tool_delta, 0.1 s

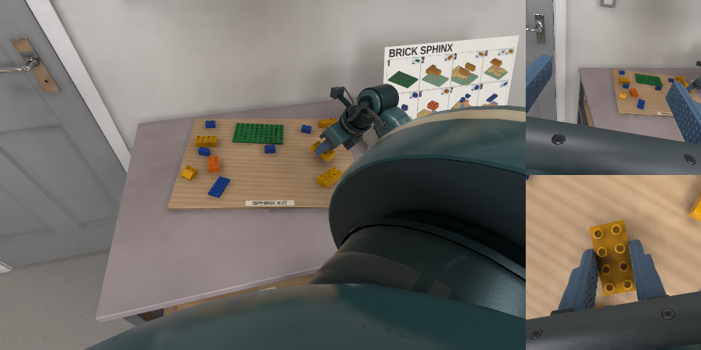R 170 441 522, -30 89 35, 76 0 65, 30. L -369 58 -44, 10 7 99, 99 5 -10, 110. Base. Head -44 47. Camera 493, 0 73 69, 100 0 0

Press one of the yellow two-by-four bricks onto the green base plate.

R539489507507500486490 L500500500 B500500500 E500500
